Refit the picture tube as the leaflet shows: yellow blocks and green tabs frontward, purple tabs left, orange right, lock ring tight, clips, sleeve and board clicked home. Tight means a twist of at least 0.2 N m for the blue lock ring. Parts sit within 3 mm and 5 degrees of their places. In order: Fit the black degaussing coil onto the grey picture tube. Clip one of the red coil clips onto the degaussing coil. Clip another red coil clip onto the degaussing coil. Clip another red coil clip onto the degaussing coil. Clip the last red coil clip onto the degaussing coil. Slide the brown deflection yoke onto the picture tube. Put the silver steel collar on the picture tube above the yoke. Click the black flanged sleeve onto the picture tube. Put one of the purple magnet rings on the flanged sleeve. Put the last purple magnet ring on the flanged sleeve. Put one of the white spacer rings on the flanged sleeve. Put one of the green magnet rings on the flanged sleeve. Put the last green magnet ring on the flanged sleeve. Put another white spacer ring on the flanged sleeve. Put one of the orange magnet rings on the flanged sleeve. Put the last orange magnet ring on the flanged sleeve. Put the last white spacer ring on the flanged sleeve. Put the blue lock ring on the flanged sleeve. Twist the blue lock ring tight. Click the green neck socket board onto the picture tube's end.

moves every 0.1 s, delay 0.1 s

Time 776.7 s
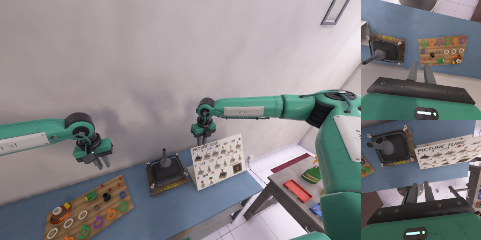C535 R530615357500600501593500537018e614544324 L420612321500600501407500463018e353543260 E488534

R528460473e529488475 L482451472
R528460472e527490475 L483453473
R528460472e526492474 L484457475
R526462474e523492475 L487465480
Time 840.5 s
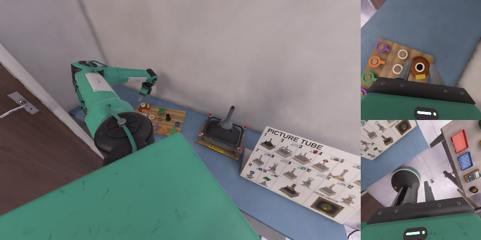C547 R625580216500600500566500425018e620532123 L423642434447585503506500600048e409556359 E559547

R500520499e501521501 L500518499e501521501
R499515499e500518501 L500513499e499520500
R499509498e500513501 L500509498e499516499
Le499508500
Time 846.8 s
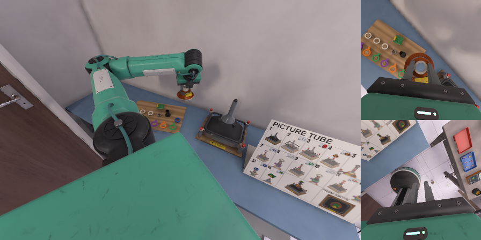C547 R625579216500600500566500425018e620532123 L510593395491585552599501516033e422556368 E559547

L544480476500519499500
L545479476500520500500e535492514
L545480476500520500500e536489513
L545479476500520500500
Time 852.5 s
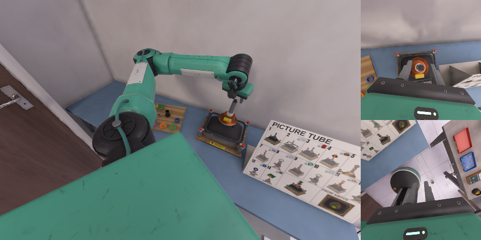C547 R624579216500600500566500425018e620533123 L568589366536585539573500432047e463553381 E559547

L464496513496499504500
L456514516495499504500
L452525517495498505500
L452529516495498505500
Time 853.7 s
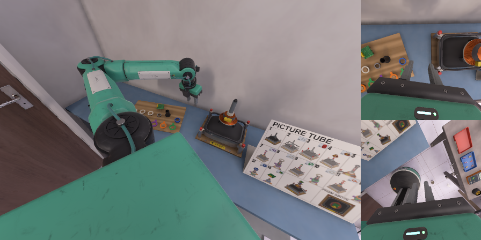C547 R625579216500600500566500425018e620532123 L516611385518596521577500436040e414556362 E559547

L453529516495499504500e477499480
L453529516495499504500e482498483
L453530516495498505500
L454529516495498504500
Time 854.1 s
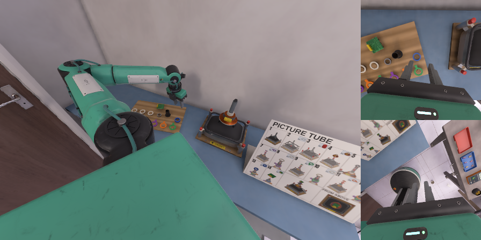C547 R625579216500600500566500425018e620532123 L496624392512598514578500437040e403555353 E559547

L453530515495498504500
L453529516495499504500
L453529516495499505500
L458528514495498504500e498501498
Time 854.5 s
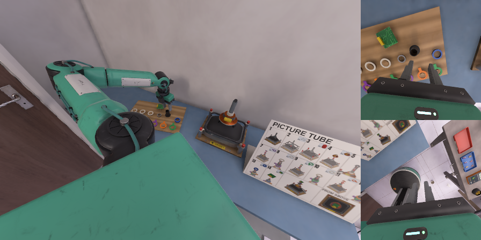C547 R625579216500600500566500425018e620533123 L476637399505600506579499439040e398553348 E559547

L465527511496498503500
L476523508498499502500
L489518503
L497512500
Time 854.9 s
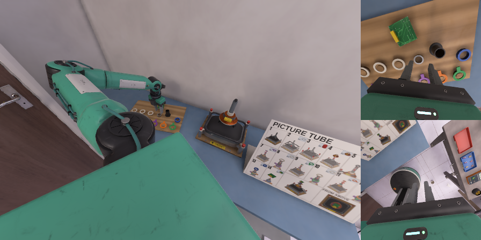C547 R625578216500600500566500425018e620532123 L461648404501600500581499441040e398553348 E559547

L499505499
L499500499500500500500
hold
hold
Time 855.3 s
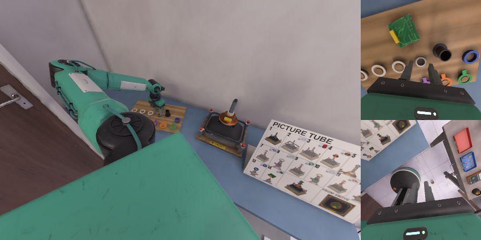C547 R625579216500600500566500425018e620532123 L460652404500600500581500441040e399553349 E559547

L500502500
L501507500
L501511500
L500513500
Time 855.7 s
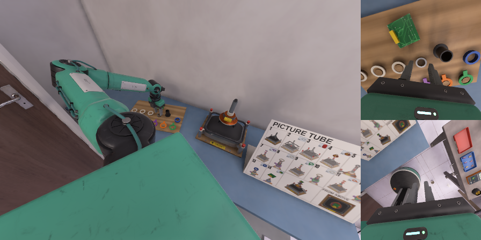C547 R625579216500600500566500425018e620532123 L460653405500600500581500441040e400553350 E559547

L499510499
L499505499
hold
hold
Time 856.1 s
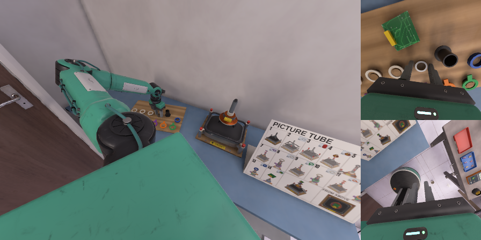C547 R625579216500600500566500425018e620532123 L460658405500600500581500441040e402553352 E559547

L500499499500500500460
hold
hold
hold
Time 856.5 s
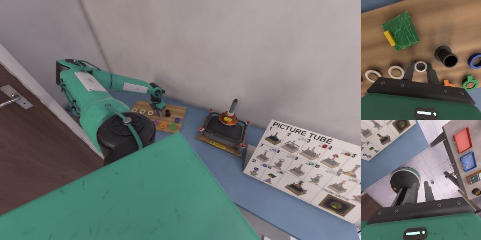C547 R625579216500600500566500425018e620532123 L461658405500600500581500441031e402553352 E559547

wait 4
L499500499
hold
hold
L499494499
L500487498
L505474496e492501492
L512464494e494501493
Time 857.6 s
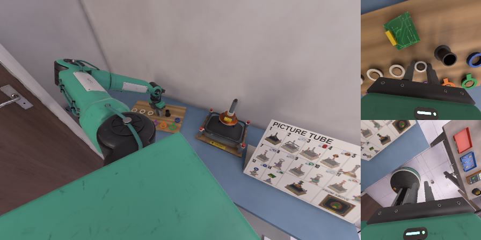C547 R625579216500600500566500425018e620532123 L461656405500600500581500441031e401553351 E559547

L525461490e498500498
L534465485e506502506
L541468484e511502511
L544471483e515504515
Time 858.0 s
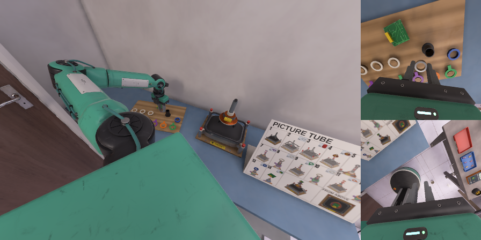C547 R625579216500600500566500425018e620532123 L470642401500600500581500441031e400554350 E559547

L543472482e516507516
L543471482
L543472482500500500500
L544472482
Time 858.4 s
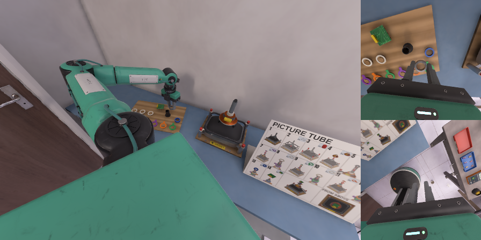C547 R625579216500600500566500425018e620532123 L488630394500600500581500441031e406556356 E559547

L544471482
L543472482
L543472482
L544471482
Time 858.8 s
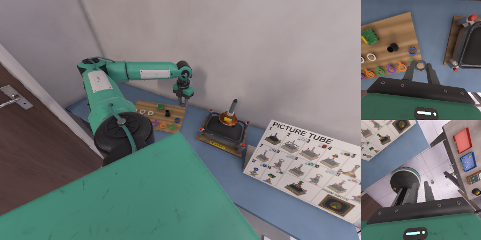C547 R625579216500600500566500425018e620532123 L506619388500600500581500441031e416557364 E559547

L543472483
L544472482
L543472482
L543472482
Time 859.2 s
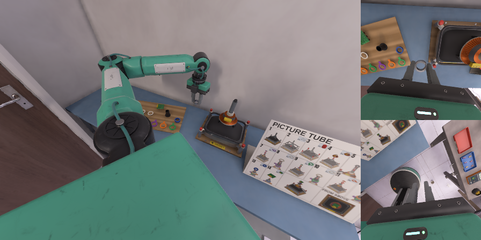C547 R625579216500600500566500425018e620532123 L525607381500600500581500441031e433557373 E559547

L544471482e548493514
L544471482e550489512
L543471483
L542472483
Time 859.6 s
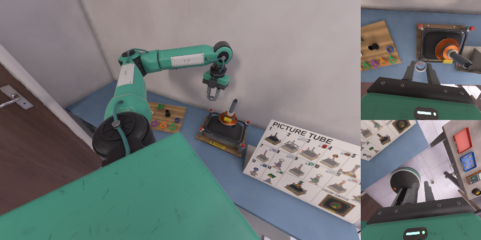C547 R625579216500600500566500425018e620532123 L544595374500600500581500441031e452554379 E559547

L541473483
L538476484
L531487486
L523499489
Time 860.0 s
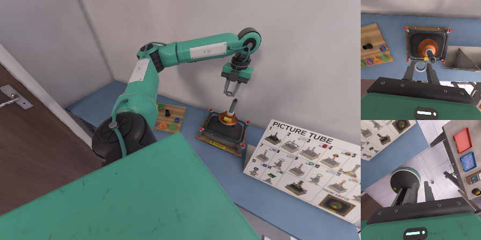C547 R624578216500600500566500425018e620532123 L561584367500600500581500441031e471549381 E559547

L512508495
L504511498
L500508499
hold
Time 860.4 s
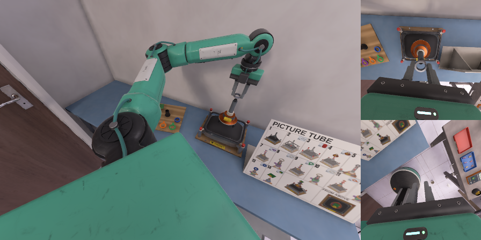C547 R624578216500600500566500425018e619532123 L568586365500600500581500441031e478549381 E559547

hold
hold
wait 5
L499504500
L498509500501500501500
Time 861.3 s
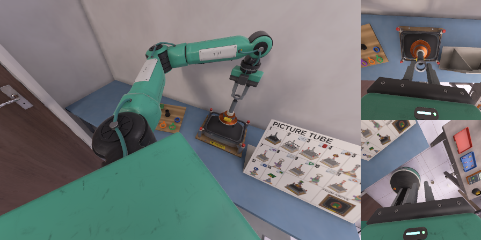C547 R624578216500600500566500425018e619532123 L568587365500600500581500441031e478550381 E559547

L498511500
L499510500
L499508500
L499506499
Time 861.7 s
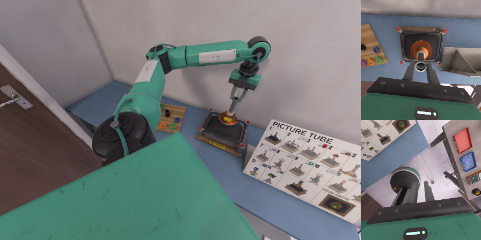C547 R624578216500600500566500425018e619532123 L568592365499600501581501441031e478551381 E559547

L499503499
hold
hold
hold
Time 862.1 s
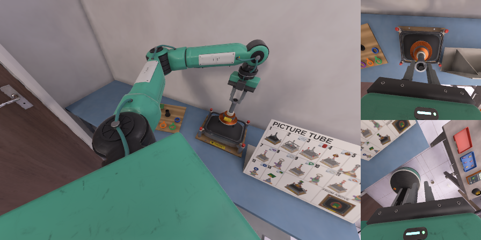C547 R624578216500600500566500425018e620532123 L568593365499600501581501441031e478552381 E559547

hold
hold
hold
L498498500
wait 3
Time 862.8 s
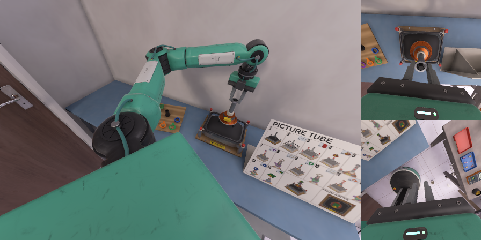C547 R624578216500600500566500425018e619532123 L568593365500600501581501441031e477552381 E559547

L498504500
L498510500
L498516500
L498521500500500500500
L498523500
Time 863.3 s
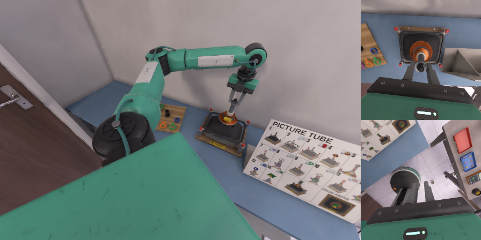C547 R624578216500600500566500425018e619532123 L568597365500600501581501441031e477553382 E559547

L498522501
L498521501
L498518501
L498513501e502501500
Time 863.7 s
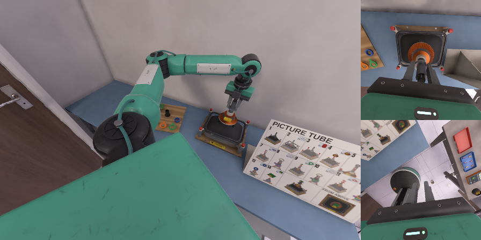C547 R624578216500600500566500425018e619532123 L568606365500600501581500441031e476557382 E559547

L498508501
L498504501
L498502501500500500510
L498500501
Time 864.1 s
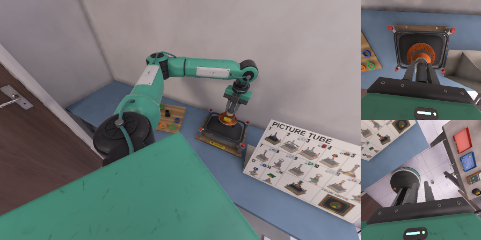C547 R624579216500600500566500425018e619532123 L568610365500600501581500441031e476558382 E559547

hold
hold
hold
hold
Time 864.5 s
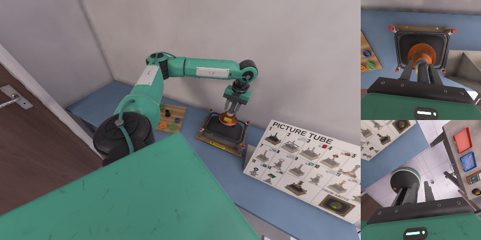C547 R624579216500600500566500425018e620532123 L567611365500600501581500441041e476558382 E559547

hold
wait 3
L500499499
hold
hold
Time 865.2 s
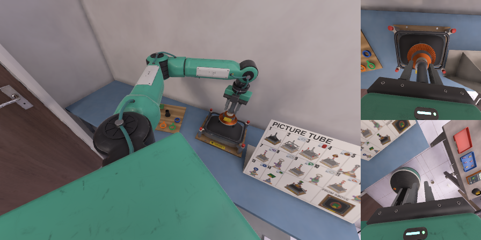C547 R624579216500600500566500425018e620532123 L568611365500600501581500441041e476558382 E559547

hold
L499493499
L499484499
L499470499
L499458499
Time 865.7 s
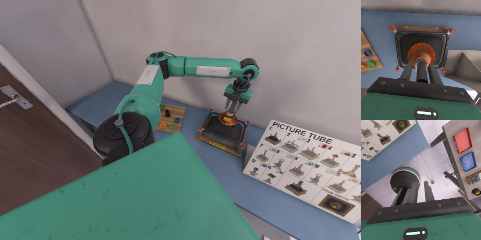C547 R624579216500600500566500425018e620532123 L568608365500600501581500441041e476557382 E559547

L498449499
L497446500
L491451503
L483465507
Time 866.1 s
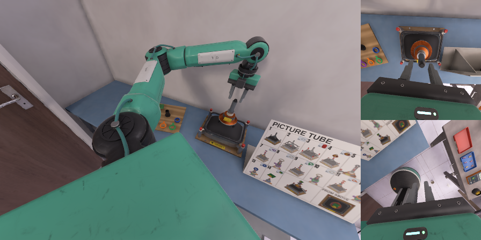C547 R624579216500600500566500425018e620532123 L567588365500600501581500441041e477551381 E559547

L471484513
L462505516e462504500
L456520519e454508498
L456527519
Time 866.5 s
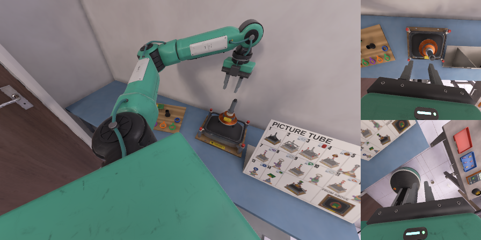C547 R624579216500600500566500425018e619533123 L557581370500600501581500441041e467549381 E559547

L456531519
L457531519
L456531519
L456530519
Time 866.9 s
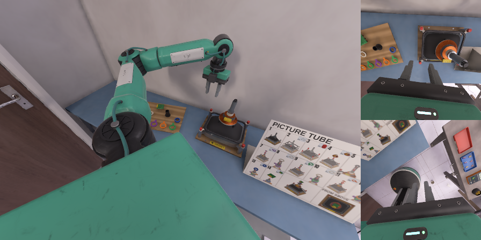C547 R624579216500600500566500425018e620533123 L539593378500600501581500441041e447554378 E559547

L455531519
L456531519
L456531519
L457530519
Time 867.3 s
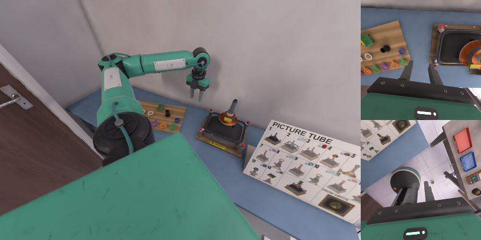C547 R625579216500600500566500425018e620533123 L520607386500600500581500441041e428557371 E559547

L456530519
L457529518
L456531519e474500482
L456531519e477501483
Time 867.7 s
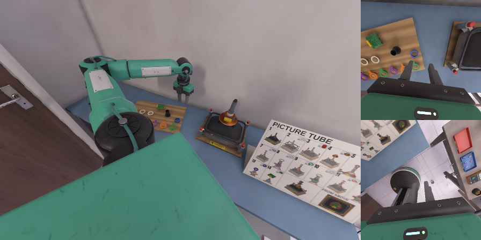C547 R625579216500600500566500425018e620533123 L502620394500600500581500441041e415556363 E559547

L456530519e480499485
L458529518e484497487
L464528515
L472527511500500500500
